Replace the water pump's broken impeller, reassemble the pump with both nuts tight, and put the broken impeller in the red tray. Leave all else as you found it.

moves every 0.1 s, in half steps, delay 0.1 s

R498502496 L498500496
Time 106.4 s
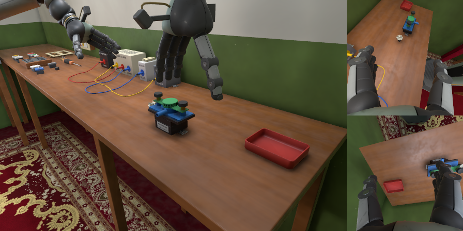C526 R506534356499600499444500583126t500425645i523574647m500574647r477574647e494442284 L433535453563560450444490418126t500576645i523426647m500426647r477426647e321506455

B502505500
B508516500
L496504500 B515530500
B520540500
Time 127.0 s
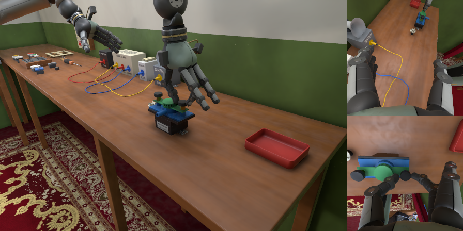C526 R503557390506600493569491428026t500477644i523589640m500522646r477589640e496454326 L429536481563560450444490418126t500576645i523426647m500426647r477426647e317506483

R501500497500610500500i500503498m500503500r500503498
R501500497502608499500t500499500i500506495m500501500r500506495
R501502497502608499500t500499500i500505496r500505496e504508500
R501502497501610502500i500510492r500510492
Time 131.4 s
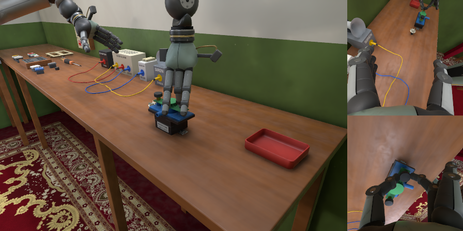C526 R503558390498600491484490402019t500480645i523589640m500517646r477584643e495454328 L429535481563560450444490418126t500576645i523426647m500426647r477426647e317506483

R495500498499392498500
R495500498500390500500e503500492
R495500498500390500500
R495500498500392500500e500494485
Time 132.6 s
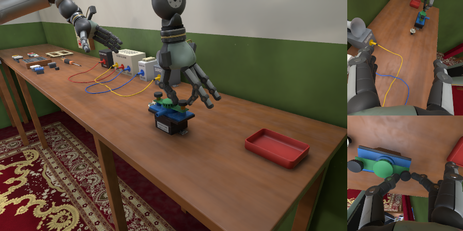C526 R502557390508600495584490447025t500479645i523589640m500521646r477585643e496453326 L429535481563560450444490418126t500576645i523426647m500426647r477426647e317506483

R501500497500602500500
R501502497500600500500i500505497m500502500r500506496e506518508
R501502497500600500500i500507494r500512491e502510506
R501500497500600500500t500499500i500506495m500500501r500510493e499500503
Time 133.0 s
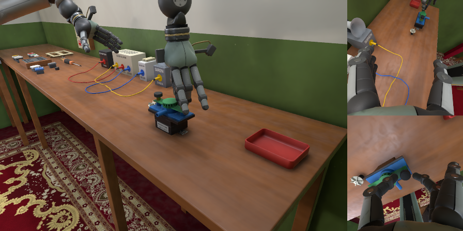C526 R502557390502600491523490403032t500475645i523594637m500524646r477588641e498458327 L429536481563560450444490418126t500576645i523426647m500426647r477426647e317506483

R501500497502600499500r500511491
R501500497502600499500r500510492e507510491
R502502495501600502500r500507494e504502489
R501502497501600502500r500507494
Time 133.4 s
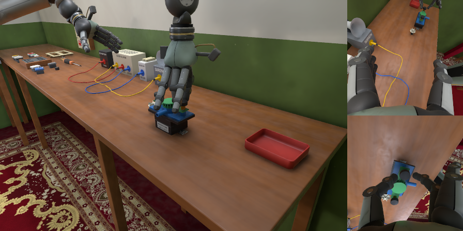C526 R503556390495600492449491414033t500474645i523595636m500524647r477598633e499459326 L429535481563560450444490418126t500576645i523426647m500426647r477426647e317506483

R501502497500600500500r500503497
R500502496500600500500e508510479
R500502496501600502500i500504497e503500477
R498500496503600501500
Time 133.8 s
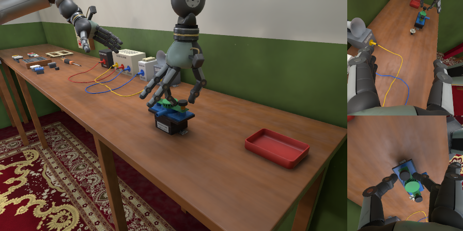C526 R503557390491600497404490473033t500474645i523595636m500524647r477602630e501462322 L429535481563560450444490418126t500576645i523426647m500426647r477426647e317506483

R498500494500600500500i500504497
R500502496500598500500i500504496
R501502497501600502500i500504496e506508478
R498502496501600502500e500492480
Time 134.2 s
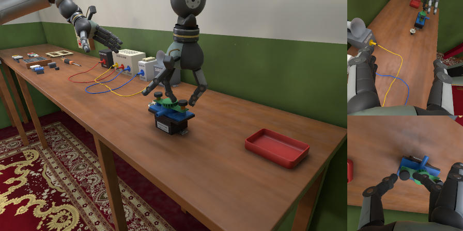C526 R503557390491600504412490546033t500474645i523598633m500524647r477602629e503466315 L429535481563560450444490418126t500576645i523426647m500426647r477426647e317506483

R497500497502600499500i500502498
R497502497502600499500e504510485
R498504496501600502500
R499504498501600502500i500503498e498496501
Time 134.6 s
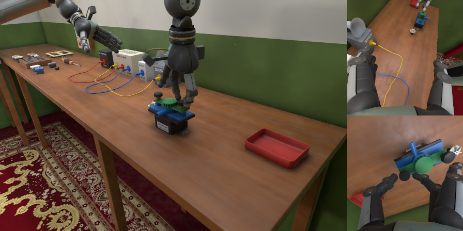C526 R503557390497600509468490594033t500474645i523597634m500524647r477602629e504467311 L429535481563560450444490418126t500576645i523426647m500426647r477426647e317506483

R498504496501600502500t500502500i500506495m500498500e496490506
R497504497500600500500t500505500m500495500
R497504497500592500500m500495500e497496514
R499504498502554499500t500505500m500495500
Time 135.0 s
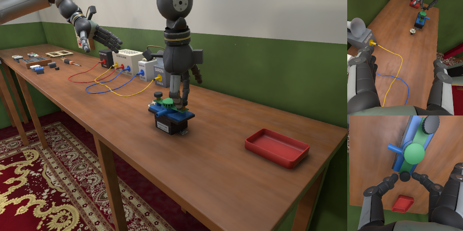C526 R502557389504600508542491590027t500476645i523601630m500522647r477602629e504467312 L429535481563560450444490418126t500576645i523426647m500426647r477426647e317506483

R499502498502516499500t500505500i500501499m500495500
Rt500501500m500499500
Rt500504498i500499501m500492497r500498502
R499502498500490500500t500509497i500496503m500484494r500494505
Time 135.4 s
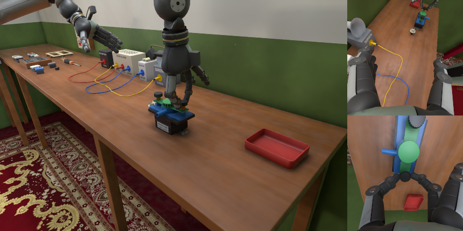C526 R502557389506600508555490583022t500479645i523602630m500519647r477602629e503466313 L429535481563560450444490418126t500576645i523426647m500426647r477426647e317506483

R501502497500454500500t500512496i500493505m500480492e497490497
R501500497500416500500i500493505r500494505
R501500497500400500500t500513496i500494505r500494505
R501500497500400500500i500493504r500493505e494488502
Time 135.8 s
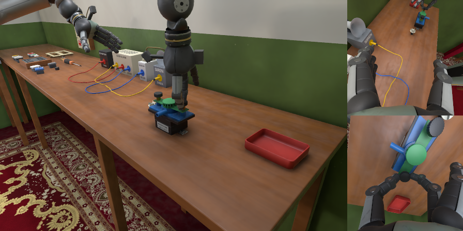C526 R502558390502600509524490596019t500480645i523595635m500517646r477597634e503465312 L429535481563560450444490418126t500576645i523426647m500426647r477426647e317506483

R501502497500400500500i500493504r500493505
R502502499499398498500i500493504r500494504
R502500499499400498500i500493504r500494504e491480519
R500502500500400500500i500493504
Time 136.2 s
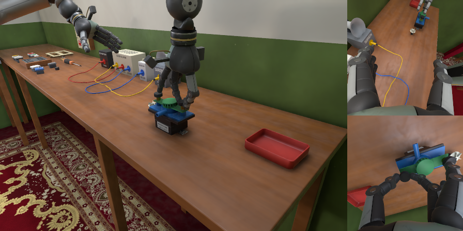C526 R503558389494600508443491582019t500480645i523587640m500517646r477588640e502462313 L429535481563560450444490418126t500576645i523426647m500426647r477426647e317506483

R500502500500396500500i500493504e487476530
R500500500500396500500
R498502501500398500500
R498502501502400499500e489490531
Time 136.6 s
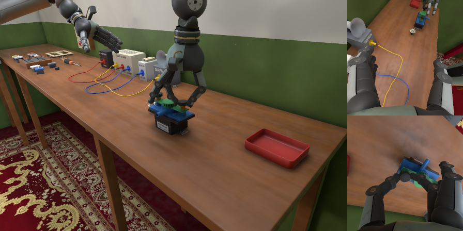C526 R503557389490599501402490518019t500480645i523579645m500517646r477585643e499457318 L429535481563560450444490418126t500576645i523426647m500426647r477426647e317506483

R498502501502400499500
R498502501499398498500e493498529
R496502502499398498500
R496502502500398500500e493496525
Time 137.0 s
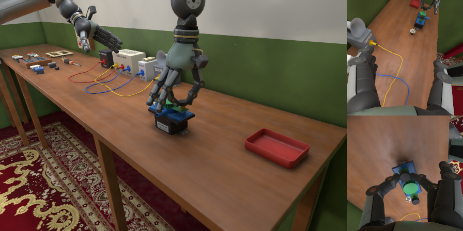C526 R503557389492600495417490445019t500481645i523579645m500517646r477585643e497455324 L429535481563560450444490418126t500576645i523426647m500426647r477426647e317506483

R496502500500400500500
R496502500500400500500e490492517
R496502500499398498500e496500511
R496502500500398500500
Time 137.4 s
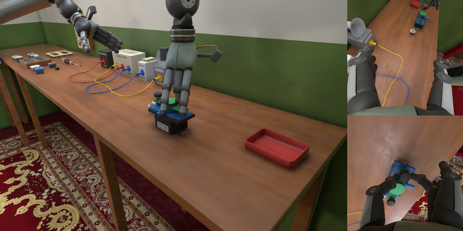C526 R503557390497600490477490403019t500481645i523579645m500518646r477585643e495454328 L429536481563560450444490418126t500576645i523426647m500426647r477426647e317506483

R495502498500398500500e495492504
R495502498502400499500
R495502498500398500500e499494492
R495502498499404498500t500508497m500486495e506506489
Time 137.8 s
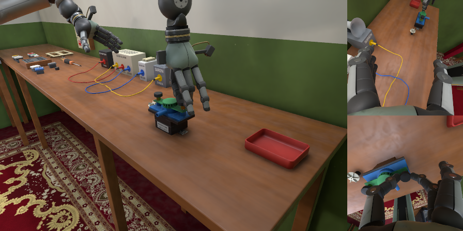C526 R503557390504600491543491410019t500481645i523579645m500518646r477585643e494452329 L429535481563560450444490418126t500576645i523426647m500426647r477426647e317506483

R497502497499424498500t500502499m500496499
R497500497500454500500t500499500m500499500
R498500496500496500500m500500499
R498500496501534502500t500499500m500500499
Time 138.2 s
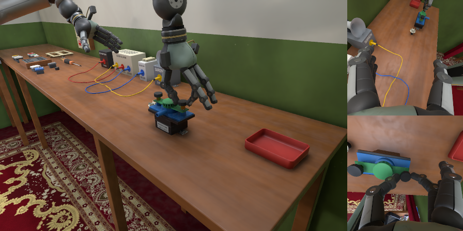C526 R503557390508600494584490447022t500480645i523579645m500520647r477585643e495452327 L429535481563560450444490418126t500576645i523426647m500426647r477426647e317506483

R499498498501570502500t500499500
R501498497500592500500t500496500m500502500
R499498498502598499500t500495500i500509495m500504500r500507496
R499500498500600500500i500514492m500504500r500512492
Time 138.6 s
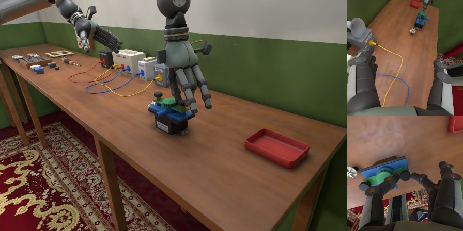C526 R503557390504600491544490411026t500478645i523579645m500521646r477585642e496455327 L429535481563560450444490418126t500576645i523426647m500426647r477426647e317506483

R501500497500602500500t500497500i500517489r500512491e507516501
R501502497500600500500i500513491m500501500r500510492e500500500
R501502497501600502500i500511492r500507494
R501500497502598499500r500506495e511516486
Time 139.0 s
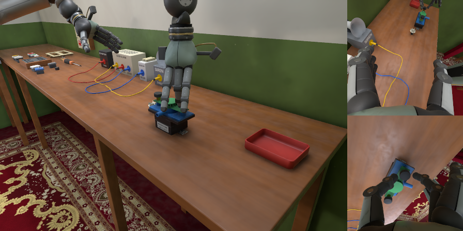C526 R503556390497599491469490406032t500474645i523597634m500525646r477598633e498458327 L429535481563560450444490418126t500576645i523426647m500426647r477426647e317506483

R502502495500600500500i500504496e506506484
R500502496501600502500i500502498e504502483
R501500497501602502500
R500500496500602500500
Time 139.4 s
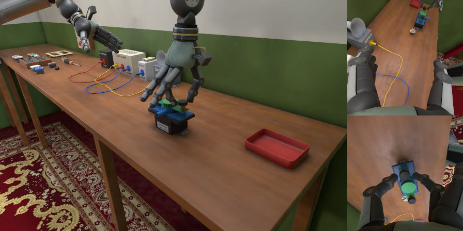C526 R503556390491599495412490453033t500474645i523602630m500525646r477603629e500460323 L429535481563560450444490418126t500576645i523426647m500426647r477426647e317506483

R500502496500602500500e511516476
R498502496500602500500e505502476
R498500496502600499500
R498502496503600501500e508514473
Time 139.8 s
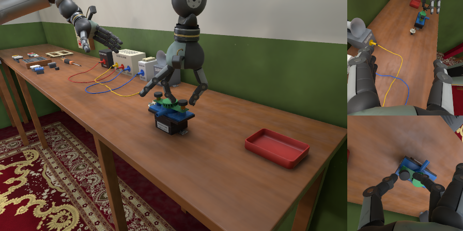C526 R503556390491600502404490527033t500474645i523602629m500525646r477603629e502463317 L429535481563560450444490418126t500576645i523426647m500426647r477426647e317506483

R498502496501602502500
R498502496501600502500
R498502496500602500500e500498489
R498502496500602500500e496488495
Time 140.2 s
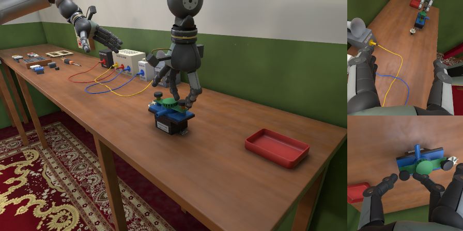C526 R503556390494600508442490581033t500474645i523602629m500525646r477603629e504467312 L429535481563560450444490418126t500576645i523426647m500426647r477426647e317506483

R498502496501600502500
R497506497501600502500t500502500m500498500e502502504
R498506496500602500500t500505500m500495500e495486513
R499504498500592500500m500491500
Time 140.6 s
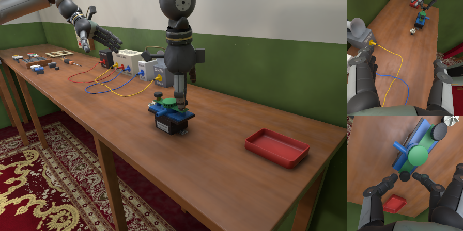C526 R503557389502600509524491597031t500475645i523602629m500524646r477603629e504467311 L429535481563560450444490418126t500576645i523426647m500426647r477426647e317506483

R497502499502554499500t500505500m500495500
R499502498502518499500t500505500m500495500
Rt500501500m500498500
Rt500505498i500498502m500490497r500499501
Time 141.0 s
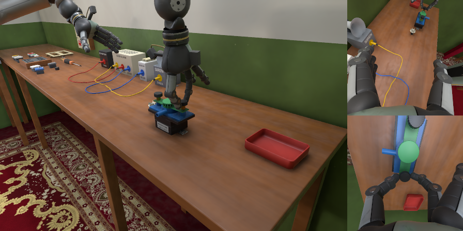C526 R502557390505600508555490583022t500479645i523602629m500519647r477603629e503466313 L429535481563560450444490418126t500576645i523426647m500426647r477426647e317506483

R499502498500488500500t500510496i500494505m500483493r500495504
R501502497500450500500t500512495m500480491r500493506e497490497
R500502496500412500500i500494505m500481492r500494505
R500502496500396500500t500513495i500494505m500481492r500494505
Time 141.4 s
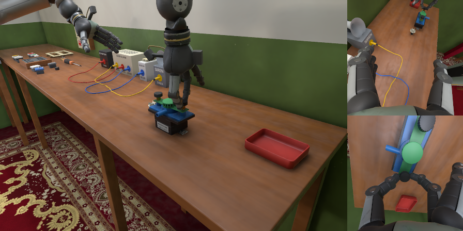C526 R503557390503600509533490594019t500480645i523598633m500517646r477598633e503465312 L429535481563560450444490418126t500576645i523426647m500426647r477426647e317506483

R501500497500392500500i500493505r500494505e493484503
R502500499499392498500t500512496i500493505r500493505
R500500500499394498500i500493504
R500500500500392500500i500493504e490480522
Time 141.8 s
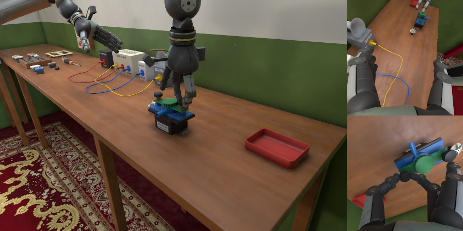C526 R503557389495600508454491588019t500480644i523590639m500517646r477591639e502462312 L429535481563560450444490418126t500576645i523426647m500426647r477426647e317506483

R502500499500392500500i500494503r500498501
R500498500500392500500i500494503r500498501
R498498501500394500500i500495503r500497501e482472534
R500500500502392499500i500495502r500496502e486480532
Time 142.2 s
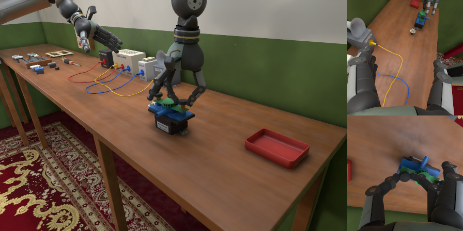C526 R503557390490599502404490527019t500480645i523582643m500517646r477587641e500458317 L429535481563560450444490418126t500576645i523426647m500426647r477426647e317506483

R500498500501398497500r500496502e490490528
R499500498499420498500r500495503
R499500498500446500500
R499500498500474500500
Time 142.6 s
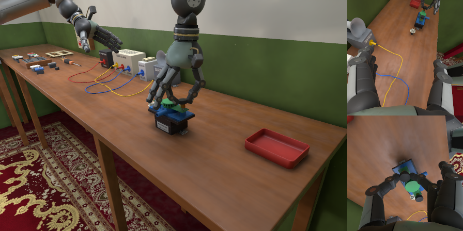C526 R503557390491599496408490462019t500480645i523578645m500517646r477582643e497455323 L429535481563560450444490418126t500576645i523426647m500426647r477426647e317506483

hold
hold
R498488496
R496478491502504499500
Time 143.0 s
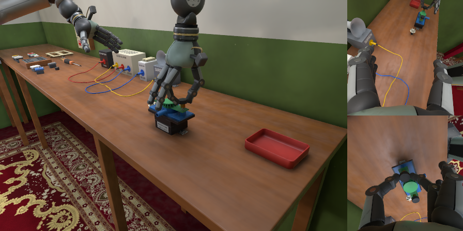C526 R503556390491599495411490456019t500480645i523578645m500517646r477580645e496454324 L429535481563560450444490418126t500576645i523426647m500426647r477426647e317506483

R491486474502514499500
R485502456500524500500
R484514448500532500500
R483520446500534500500
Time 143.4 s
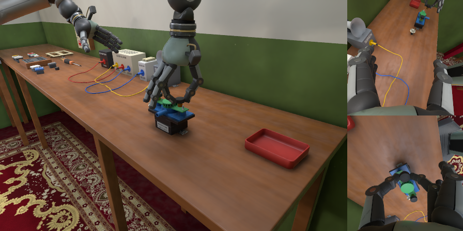C526 R500554384491600497406491468019t500480645i523578645m500517646r477580645e497453318 L429535481563560450444490418126t500576645i523426647m500426647r477426647e317506483

R483528446500532500500
R484534448500532500500e510518452
R485540454501534502500e512528458
R488544462501534502500e519548459
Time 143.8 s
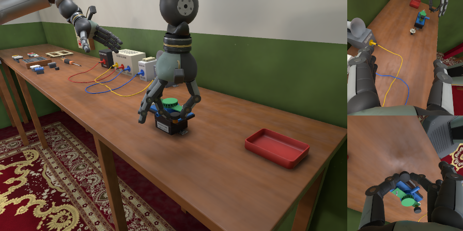C526 R497560373491600499401491492019t500480645i523578645m500517646r477580645e500457306 L429535481563560450444490418126t500576645i523426647m500426647r477426647e317506483

R491552469500532500500
R492552477500530500500
R495546485501526502500
R497538493501520502500t500510497m500485495
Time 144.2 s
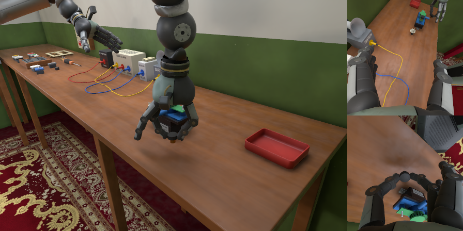C526 R495571367490600501402490516019t500480645i523578645m500517646r477580645e503467299 L429535481563560450444490418126t500576645i523426647m500426647r477426647e317506483

R498530496500510500500t500503499m500495499
R499526498t500499500m500501500
R499516498
Rt500499500
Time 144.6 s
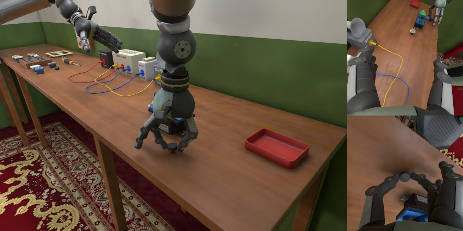C526 R495577367490600502403490523022t500479645i523578645m500519647r477580645e505471299 L429535481563560450444490418126t500576645i523426647m500426647r477426647e317506483

Rt500499500m500500499
Rt500497500m500502500
Rt500494500i500508496m500506500r500507496
R499502498t500495500i500513493m500506500r500512493
Rt500498500i500514492m500504500r500516489
Ri500513492m500501500r500514490
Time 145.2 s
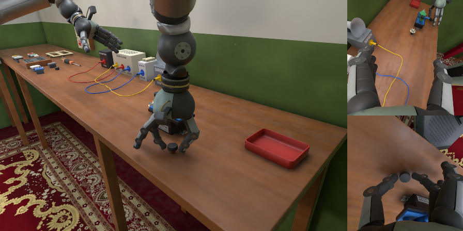C526 R495577367490600502403490523032t500474645i523585642m500523646r477586641e505472299 L429535481563560450444490418126t500576645i523426647m500426647r477426647e317506483

Ri500511492r500510492
R499488498i500509493r500507495
R499470498
R497450503504506494500r500502498
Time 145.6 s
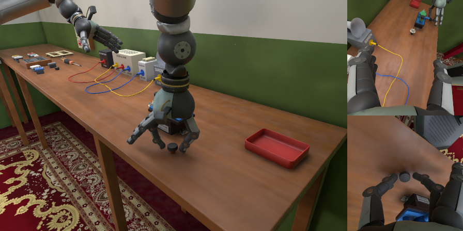C526 R495577367490600502403490523033t500474645i523598633m500525646r477599632e505471299 L429535481563560450444490418126t500576645i523426647m500426647r477426647e317506483

R494438511510516489500
R489434529513522486500i500501499r500502498e485464491
R485436550512524488500r500504497e487458521
R482444569509526492500
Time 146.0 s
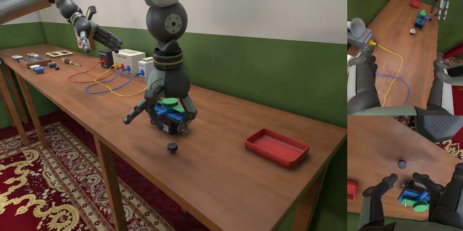C526 R494563370498600509405495532033t500474645i523602630m500524646r477600632e502465295 L429535481563560450444490418126t500576645i523426647m500426647r477426647e317506483

R478456579507526497500r500502498
R478466586503524503500
R479472588499524507500
R478478586496524511500e485486591
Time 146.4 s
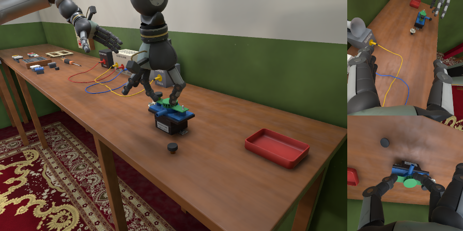C526 R490553388504599513413496550033t500474645i523602629m500524646r477603629e500459309 L429536481563560450444490418126t500576645i523426647m500426647r477426647e317506483

R480486580494524516500e482492589
R485492565494518516500
R489498546494512511500
R495500524496506506500
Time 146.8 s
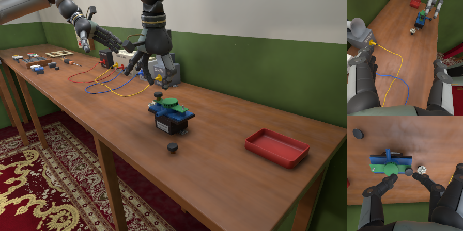C526 R486549406495600508424491564033t500474645i523602629m500524646r477603629e497457328 L429536481563560450444490418126t500576645i523426647m500426647r477426647e317506483

R498502505499502503500
hold
hold
R499504498
